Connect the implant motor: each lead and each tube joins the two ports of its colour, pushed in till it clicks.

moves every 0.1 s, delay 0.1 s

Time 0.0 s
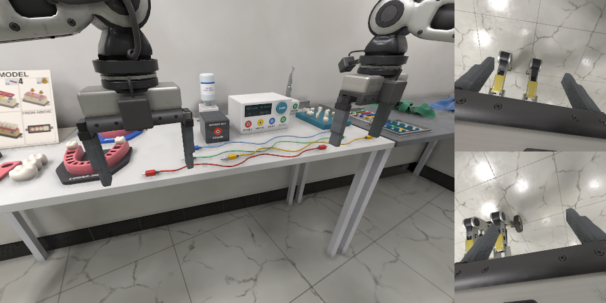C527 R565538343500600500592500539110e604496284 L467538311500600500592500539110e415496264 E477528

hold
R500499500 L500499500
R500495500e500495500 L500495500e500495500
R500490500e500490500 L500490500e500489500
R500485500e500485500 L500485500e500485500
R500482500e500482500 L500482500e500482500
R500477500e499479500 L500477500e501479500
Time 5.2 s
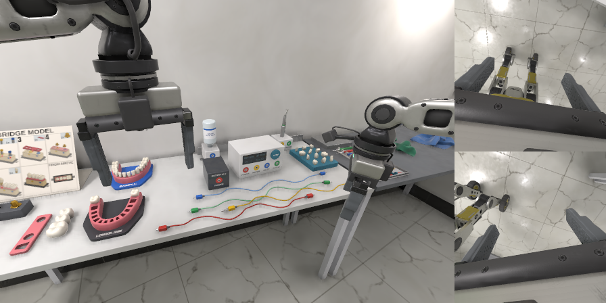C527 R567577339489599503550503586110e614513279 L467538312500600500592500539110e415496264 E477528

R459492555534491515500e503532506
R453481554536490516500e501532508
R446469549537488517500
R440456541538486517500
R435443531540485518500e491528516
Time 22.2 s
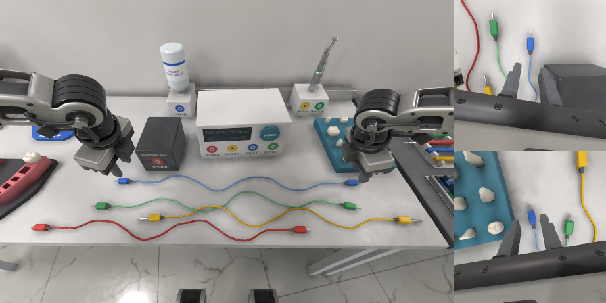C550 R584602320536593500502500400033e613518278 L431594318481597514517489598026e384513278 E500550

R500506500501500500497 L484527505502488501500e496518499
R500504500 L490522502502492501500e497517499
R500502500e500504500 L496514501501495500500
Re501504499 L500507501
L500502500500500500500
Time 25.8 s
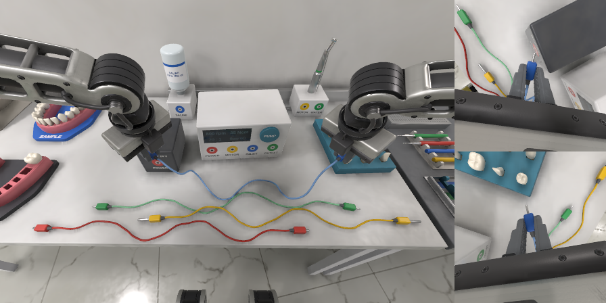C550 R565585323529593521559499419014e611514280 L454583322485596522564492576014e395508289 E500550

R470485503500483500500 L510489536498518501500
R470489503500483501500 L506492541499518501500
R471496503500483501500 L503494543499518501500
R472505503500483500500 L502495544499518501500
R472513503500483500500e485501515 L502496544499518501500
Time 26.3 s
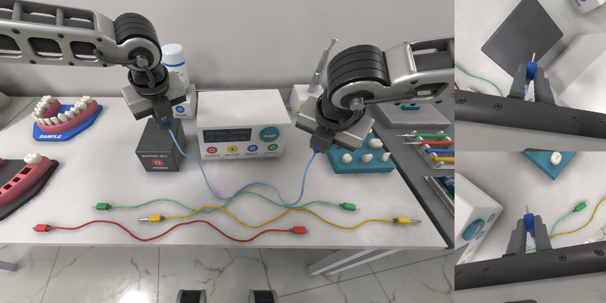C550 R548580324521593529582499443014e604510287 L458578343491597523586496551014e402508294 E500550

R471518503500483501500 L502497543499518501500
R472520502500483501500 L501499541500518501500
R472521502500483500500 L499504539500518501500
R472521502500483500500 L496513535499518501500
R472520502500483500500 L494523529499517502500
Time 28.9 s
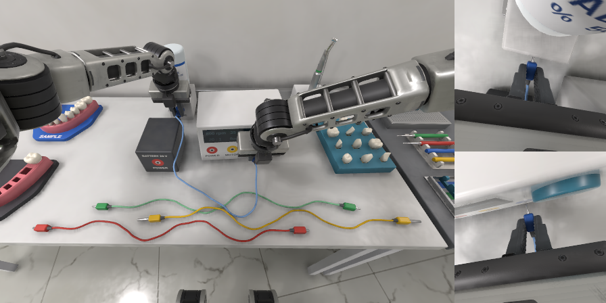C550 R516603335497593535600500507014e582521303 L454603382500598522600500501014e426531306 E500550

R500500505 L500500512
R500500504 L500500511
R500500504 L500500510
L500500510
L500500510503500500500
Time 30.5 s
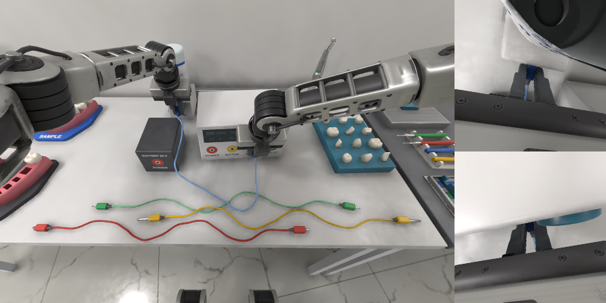C550 R516603340497594534600500507014e580521304 L454604385500597523600500501014e430533307 E500550

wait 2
R500500506
R500500501
R500500499 L500499499
R500500498 L500499498
R500500499 L500499499
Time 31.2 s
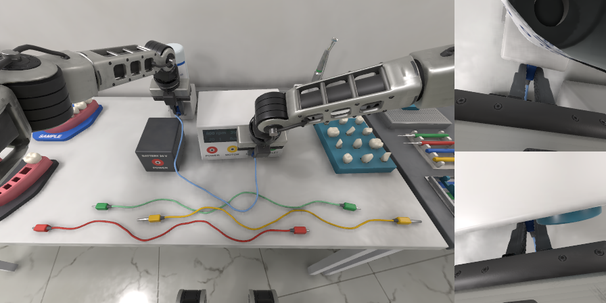C550 R516603339497594535600500507014e581521304 L454603384500597522600500501014e430532306 E500550

R500500500 L500499500
hold
hold
R500500500500500500512 L500499500500500500512
hold
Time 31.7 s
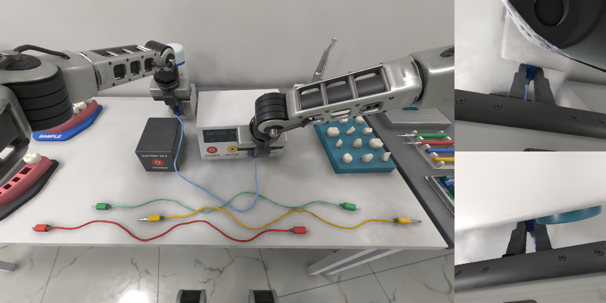C550 R516603340497593535600500507014e581521304 L454603384500597522600500501014e430533306 E500550

hold
hold
R500499500 L500500500
R500495498500501500500 L500496499500499500500
R501489496500503500500 L499489498501498500500
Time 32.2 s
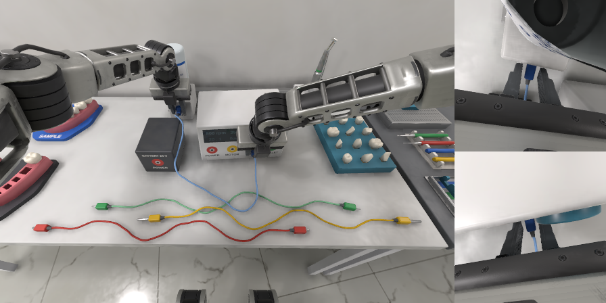C550 R516603339497593535600500507026e581521304 L454603384500597522600500501026e430532307 E500550

R501482494500507499500 L496481496501495501500e488483499
R502477491500511499500 L492475494501492501500e485479499
R503476490501514499500e500492499 L488473491501489501500e481477496
R504478490501517499500e496488500 L485475488501486501500
R508482490501518498500 L485479482501485501500
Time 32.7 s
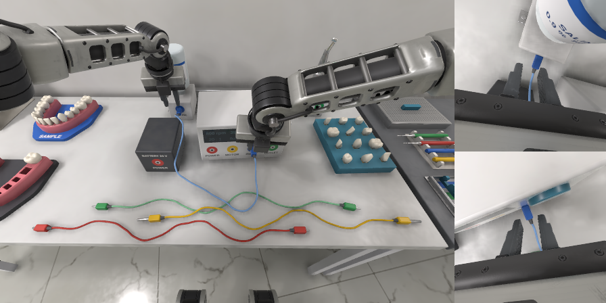C550 R517592335505593536599499488026e581516303 L450591381495597524599501515026e422523305 E500550

R512488490501518498503 L486485476501485502503
R518497489501517499500 L488493469501484502500
R523502489501517499500 L490496466501484502500
R524505488501517498500 L491498464501485502500
R524506487501518498500 L491498464502485501504
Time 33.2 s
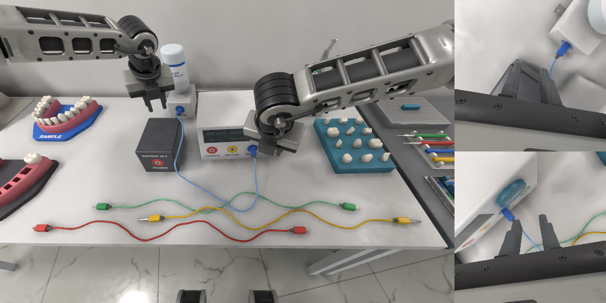C550 R526589330519592534590498456029e582513302 L444586366485596524590504543029e409514300 E500550

R525506487501518498500 L490499463501484501500
R526505488501518499503 L491498463501484501500
R525505488501518499500 L491498463501485502500
R524505487501517498500 L491498463501485502503
R524505487500517498500 L491498463501484502500
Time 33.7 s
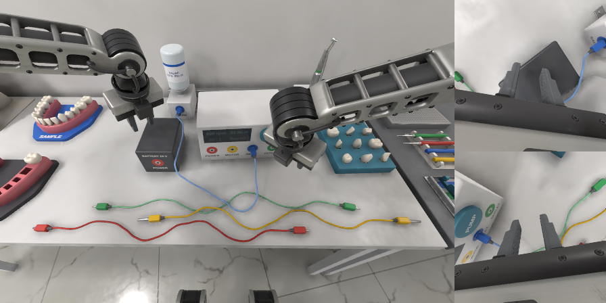C550 R540592323532591527570497428032e588515300 L439585345475595521574504567036e399509293 E500550

R525506487500518499500 L491498463501484501500
R525506487501518499500 L491498464501485501500
R524505487501517498504 L491499463501485502503
R524505487501517498500 L490501464501484502500
R524505487501518498505 L489503466501484502500
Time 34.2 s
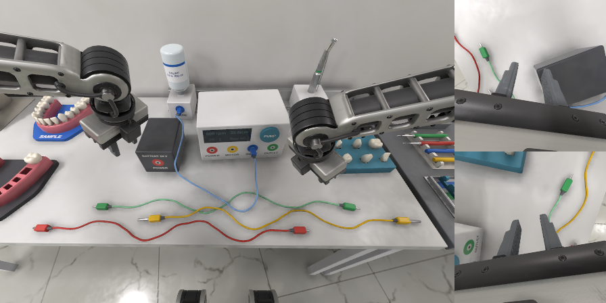C550 R554595316542589516542496409036e595518296 L434584325467593516551504586039e392508286 E500550

R524505487501518499500e512502490 L486508470501485502500
R523505487501517499500 L484513473501485501500
R523505486501517498500 L481519476501485501500e491508491
R523505486501518498500 L480523478502485502500e490512491
R523506487501518499500 L480524480502485502500e489519490
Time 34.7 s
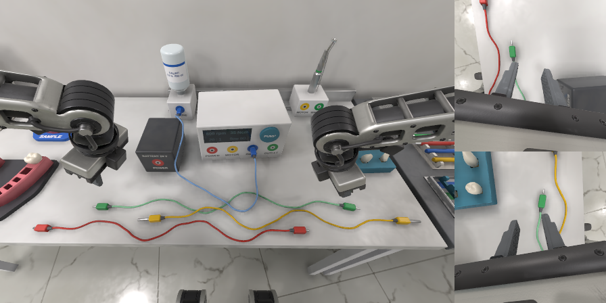C550 R567598308548588503509498400037e603519290 L425591310461592508524502597039e386511281 E500550

R521508488501517499503 L482525482501485502500e489523490
R516512491501515498500 L486524486501487501500e493519493
R510515494500512498500 L490523490501490501500e497516497
R505514497500508499500 L495518495501494501500e498513499
R502511499501504500500 L498512498500497500500e499511500
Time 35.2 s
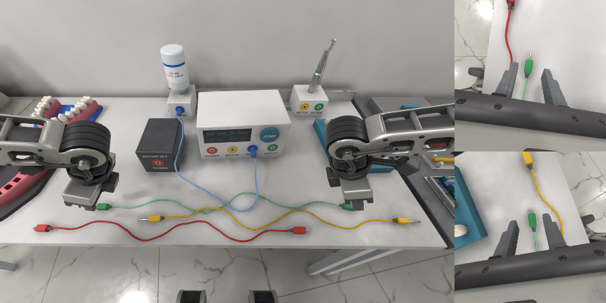C550 R575604303549587490481499402040e608523285 L417604301457590500500500600039e381521276 E500550

R500506499501502500500 L500505500
L500502500
hold
hold
R500505501 L500505500
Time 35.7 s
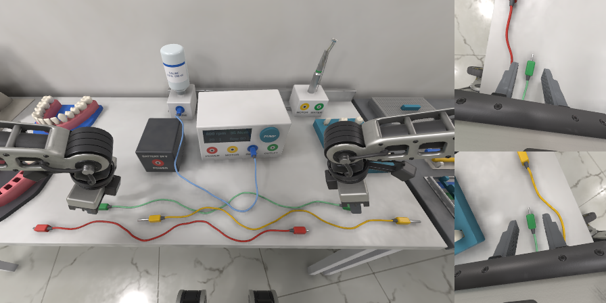C550 R576606303549587490479500402040e608524285 L417606301458591499499500600039e381524276 E500550

R501510501499501501500 L499511501
R501515501 L498515502
R501516500 L499516501
R500512500 L500513500
R500508500 L499509500
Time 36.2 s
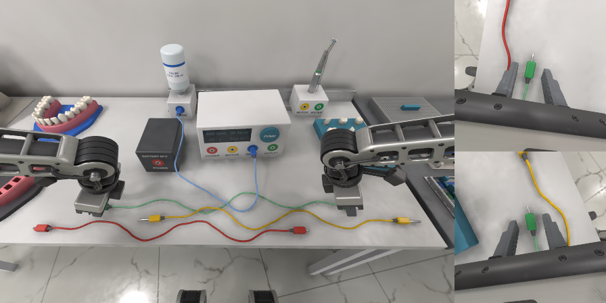C550 R576613303548587488478499403040e607527286 L417613302458591499499500600039e382527278 E500550

L500504500
hold
hold
R500500500500500500460 L500500500500500500461
hold
hold
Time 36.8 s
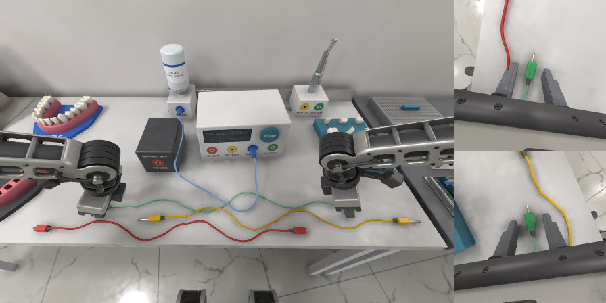C550 R576614303548587488478499403039e606528287 L417614302458591500499500600037e382528278 E500550

hold
hold
hold
R499494500500499500500 L500492500500501500500
R499486500500497500500 L500482500500503500500
R498476501500493500500 L500469501501507499500
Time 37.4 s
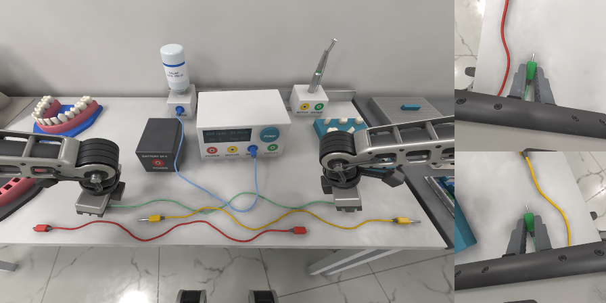C550 R576612303548587489479499402014e607528286 L417612302458591500500500600014e382527278 E500550

R498469502500488500500 L500459502501511499500
R497466502500484500500 L504454502501514499500
R497466502500483499500 L509455503501516499500
R497467504500482499500e505481493 L520463506501517499500e504482503
R498469507500482500500e505482491 L531473508501517499500
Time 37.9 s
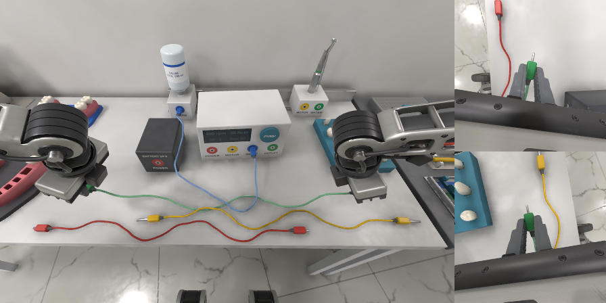C550 R574595304550587502505500400014e610520283 L420589303462591512525497597014e377519270 E500550

R499474514500482500500e506485491 L542481510501517500500
R499479521500482500500 L549485511501517499500
R499483528500482500500 L551487512501517498500
R500486532500481500500 L551488512501517498500
R500487534500481500500 L551487511501517498500
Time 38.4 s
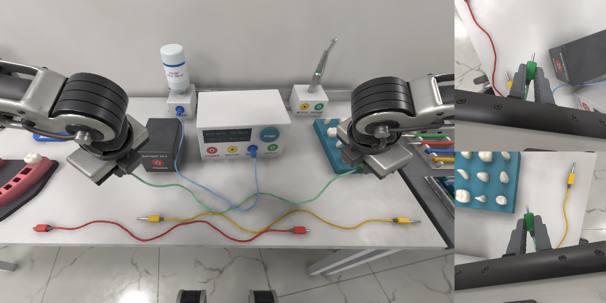C550 R573583315546587519539500408014e612513279 L444580309469592525554495584014e390511285 E500550

R500488535500482500500 L552487511502517499500e537487525
R499490535501482500500 L552489511502517499500
R499493534501481500500 L551492511501517498500
R500499534500481500500 L550500510501517498500
R499505534500481500500e499500502 L549508510502517498500
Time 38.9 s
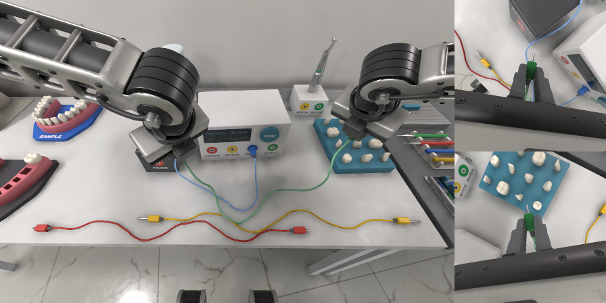C550 R573577334536587534569500427014e612510278 L472574315481591536578492562014e411506299 E500550

R499510534500481500500e498502504 L549516510502517498500
R499511533500482500500e497503505 L548522510501517499500
R499512533501482500500e497504505 L547524510501517499500
R499512533501481500500 L547524509501517498500
R501513531500481500500 L547525509501517498500
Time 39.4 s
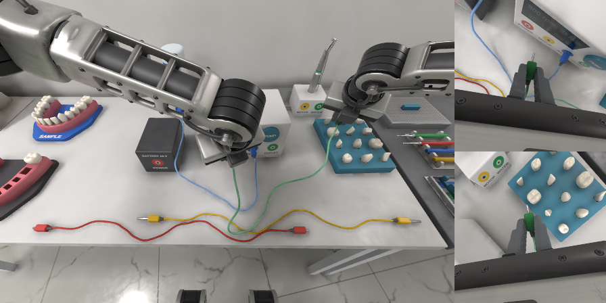C550 R572583353523587544589500455014e610512281 L499584321496591542594489534014e431512306 E500550

R504515530500482501500 L547525509502517498500
R507517528500482501500 L547525509502514498500
R508518527501482500500 L545525510501511499500
R509519525501483500500 L540523511500507499500
R509518522500486500500 L532520512
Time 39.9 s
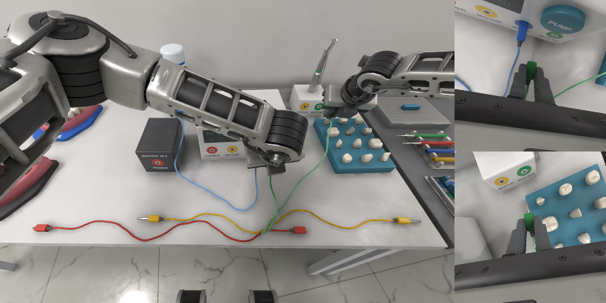C550 R575592369506587549599500488014e608517284 L525597326509590543599487508014e450523308 E500550

R507514516500491500500 L520515512
R505510510501495499500 L510510510501500500500
R503505505 L503505506
R501501501500499500500
hold
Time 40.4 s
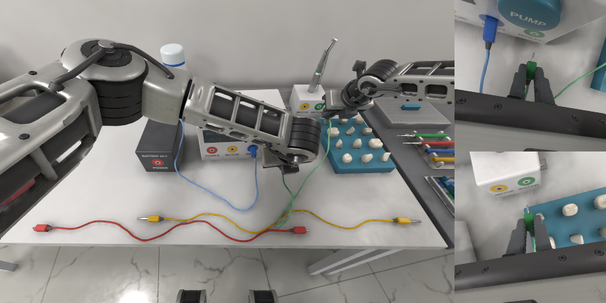C550 R578598375500587550600500500014e606521287 L533603330510590543599486507014e460529306 E500550

hold
R499500506499500500500 L498500503
R499501512 L498500505
R499504515499501500500 L497500507
R500506515 L497500508
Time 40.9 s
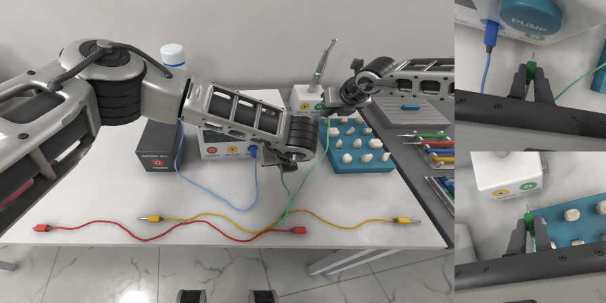C550 R578598378500587549600500501014e604522289 L532603332510590543599486507014e460529306 E500550

R502509513 L497500507
R503511510 L498500506
R503509507 L499500505
R503505506 L499500505
R502502507 L499500505
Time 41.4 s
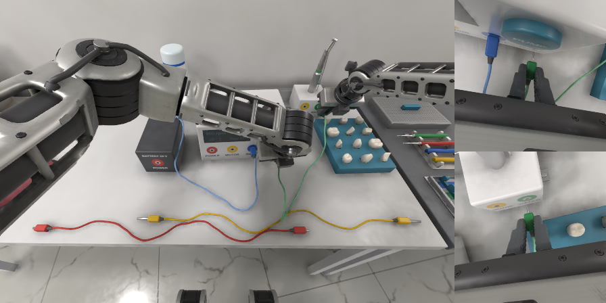C550 R579603384500587548600500500014e599526294 L531603335510590543599486507014e459529306 E500550

R501501508 L500500505
R500500510 L500500505
R500500511 L500500504
R500500512 L500500503
R500500512
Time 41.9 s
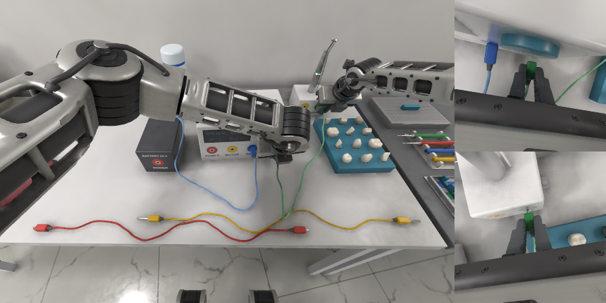C550 R580603389500588548600500500014e595529297 L531603338510590543599486507014e458529306 E500550

R500500512
R500500512
hold
R500500509
hold
hold
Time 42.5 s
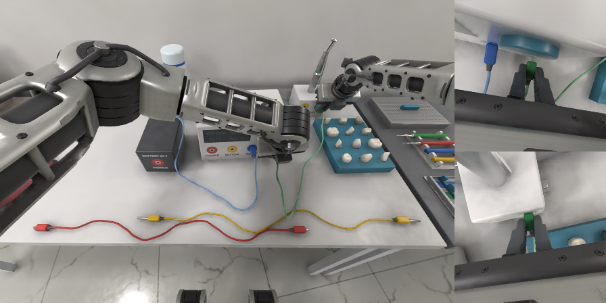C550 R580603390500588547600500500014e592530299 L531603338510590543599486507014e458529307 E500550

R500500507 L499500505
R500500506 L499500508
R499500504 L499500510
R499500503 L499500511
R499500502 L499500512
R499500500 L498500514
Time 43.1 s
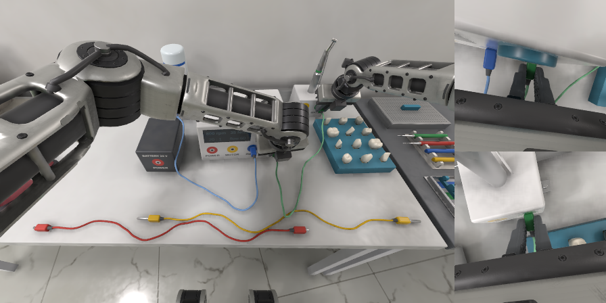C550 R580603390500588548600500500014e593530298 L531603340510590542599486507014e459529306 E500550

L498500512
hold
L499500511
hold
L499500510
L499500505
R499500499 L499500500
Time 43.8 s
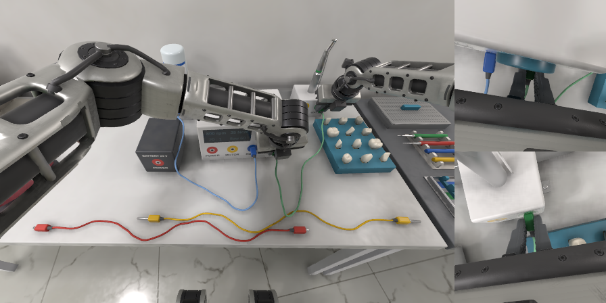C550 R580604390500587549600500500014e593530297 L531603341509591541599487507014e459529306 E500550

R499500498 L500500499
L500500498
L500500499
R499499500 L500500500
hold
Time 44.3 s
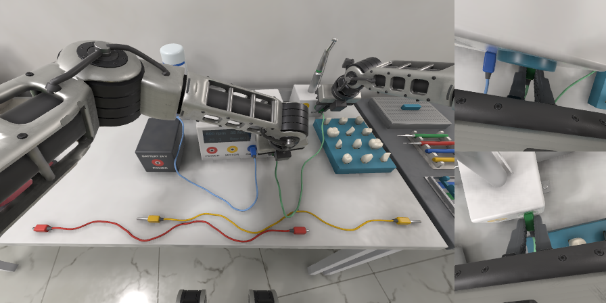C550 R580603389500587549600500500014e594529297 L531603340510590543599486507014e458529306 E500550

hold
R499500500500499500512 L499500500499500500512
hold
L500500500
hold
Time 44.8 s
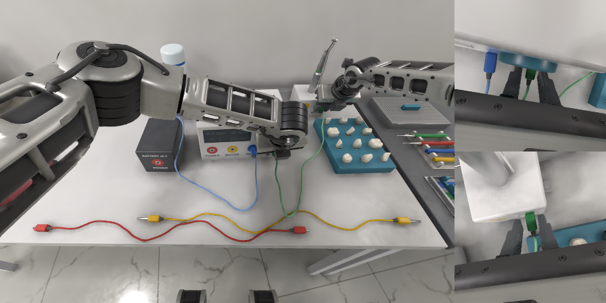C550 R579603390500587548600500501026e593530297 L531603341510590542599486507026e458529306 E500550

R501499499 L500499499
R501493497500502500500 L499495497500499500500
R501486496500504500500e505486497 L498488495500497500500
R501474495500507500500e507479497 L497480491500494501500
R501464494500511500500e507476495 L495474487500490501500
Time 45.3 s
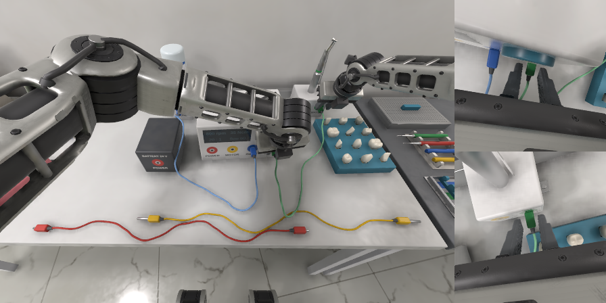C550 R580599388502587548600500496026e595527296 L530600339508590543599486510026e458528306 E500550

R502458495500514500500e504472495 L491474484500487501500
R503459495500517500500e501474496 L484478484500484502503
R504469488500518500500 L477487484499483502500
R507482478499518500503 L471496483499483502500
R510495467499518500500 L467502483499483503500
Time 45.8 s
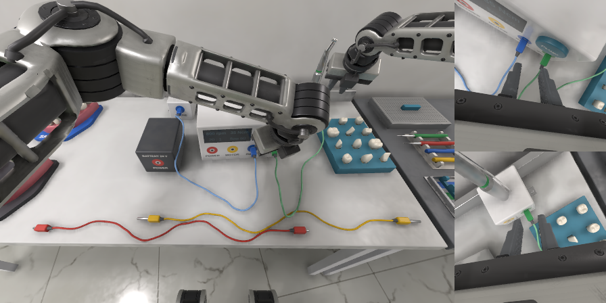C550 R581580383516587546595500468027e597513294 L522589330494590542592489537029e456520307 E500550

R512505459500518500500 L464505483499484503500
R513511455500518500500 L463506482500484502500
R512512455500518500503e521507480 L464506482500483502503
R512512454500518500500 L464506482499483502500
R512512454500518500500 L464506482499483502500
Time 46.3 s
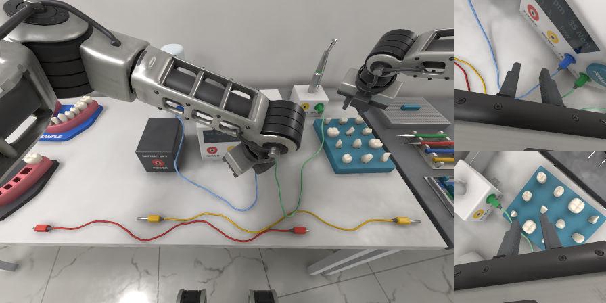C550 R588583360530587539578500438032e608511283 L502592320478590537577493564032e447520308 E500550

R511511454500518500500 L464506482499483503500
R511512454499518500500e515513481 L464506482499483503503
R512512454499518500500 L465505482499483502500
R512512454500518500504 L465505482499483502500
R511511454500518499500 L464506482499484502500
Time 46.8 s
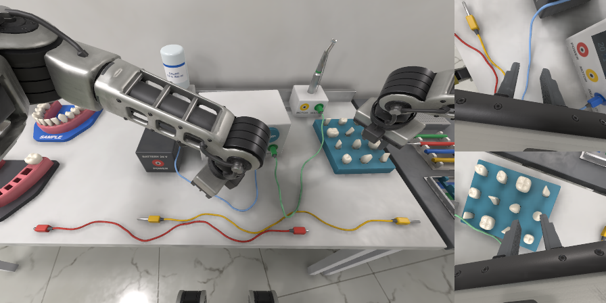C550 R594590335542587526553500415032e617517272 L482595310464589526553496585035e436522308 E500550

R511512453499518499505 L464506481499484502503
R511512454499518500500 L465505481499483503500
R511512453500518500500 L465505481499483503500
R511512454500518500500 L466506481500483502500
R510512456500517500500 L468508483500484502500
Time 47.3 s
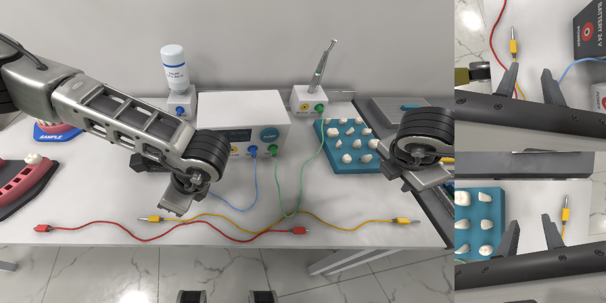C550 R601596309549587511522500402037e623522259 L463598299454588512523499597038e423524306 E500550

R508516463500515500500 L475512486499486502500
R506519473500513500503 L482515490499489502500
R504517484499509500500 L490514495500493501500
R502513494499505500500 L496512498500496500500
R500508499
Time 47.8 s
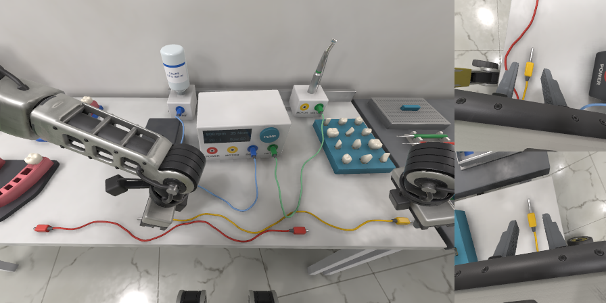C550 R604605294550587499498500400040e626525251 L453605294451587502503500600038e414529302 E500550

L501502500
hold
L500500500
R500501500 L500501500
R501505500 L499505501
R502511500 L499510501500500501500
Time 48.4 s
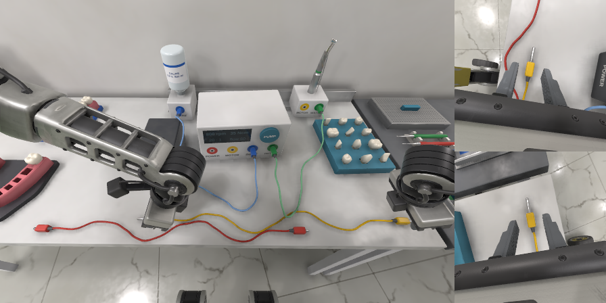C550 R604606294550587499497500400040e626526252 L453606294451587501502500600038e414530302 E500550

R502515501500501500500e499508504 L499515501e505507501
R501517501e499510504 L500517502500499500500e505507501
R501514500 L500513501
R500508501501500500500 L500508500
R500503500
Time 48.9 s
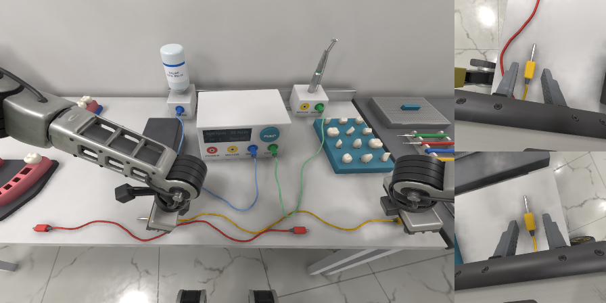C550 R605613294550587498496500400040e625529255 L452613294450587501501500600038e416533303 E500550

R500501500
hold
R500500500500500500460 L500500500500500500462
hold
hold
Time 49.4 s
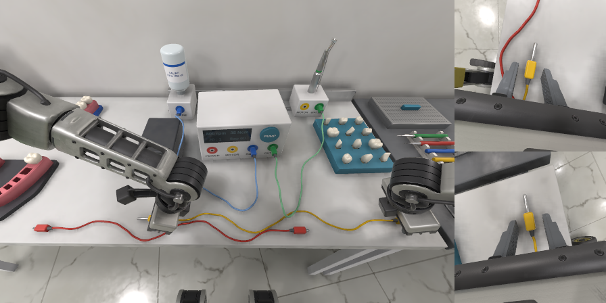C550 R605614294550587499496500400032e625529255 L452614294450587501501500600038e416534303 E500550

hold
hold
hold
R499493500500499500500 L500494500500501500500
R497484501500497500500 L500488500500503500500
R493473503500493500500 L500480501500506500500
